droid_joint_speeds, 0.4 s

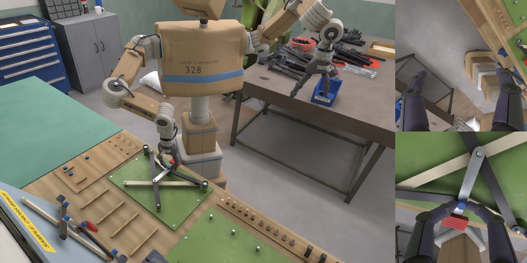R joints 76 31 -106 102 -69 -18 -74, 332 -227 59, 1 0 -100, -59 -81 -1, 14, tips 0 -15 146, 0 16 146. L joints 142 14 -146 71 -75 58 -142, 446 309 445, 0 0 -100, 0 -100 0, 126, tips 0 75 146, 0 -74 147. Torso joints 607. Base. Camera 1147 -311 900, -76 20 -61, 24 97 3

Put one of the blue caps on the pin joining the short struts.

[0.00, 0.00, 0.00, 0.00, 0.00, 0.00, 0.00, 0.80, 0.000, -0.022, 0.003, 0.000, 0.025, 0.004, 0.00, 0.00, 0.00, 0.00, 0.00, 0.00, 0.00, 0.00, 0.000, 0.000, 0.000, 0.000, 0.000, 0.000, 0.000, 0.000, 0.000, 0.000]
